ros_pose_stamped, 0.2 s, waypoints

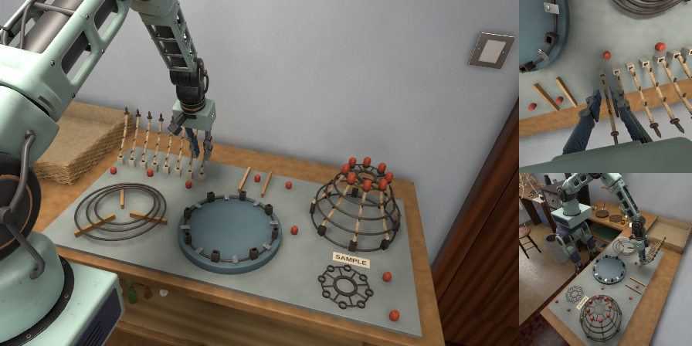R 689 10 114, 31 0 -95, 0 100 0, 23. Base. Camera -164 -320 686, 81 15 -57, 23 -97 8
pose: {position: {x: 0.6891, y: 0.0100, z: 0.1145}, orientation: {x: -0.002, y: 0.987, z: 0.002, w: 0.158}}
gripper: {position: 0.0229}
base: {forward: 0.0000, left: 0.0000, turn_left: 0.000}

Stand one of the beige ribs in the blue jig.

pose: {position: {x: 0.6939, y: 0.0112, z: 0.1045}, orientation: {x: -0.002, y: 0.988, z: 0.002, w: 0.158}}
base: {forward: -0.0002, left: -0.0005, turn_left: 0.000}
